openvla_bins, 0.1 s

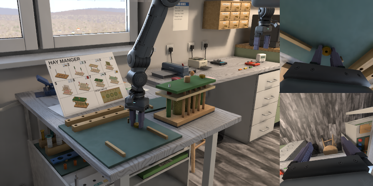R 729 -276 1564, 0 95 30, -81 18 -55, 94. L -12 136 1143, 0 95 30, -88 -14 45, 29. Base. Camera 1253, 0 -95 -30

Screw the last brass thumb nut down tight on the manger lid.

128 128 128 128 128 128 255 130 115 125 128 128 128 60 128 128 128
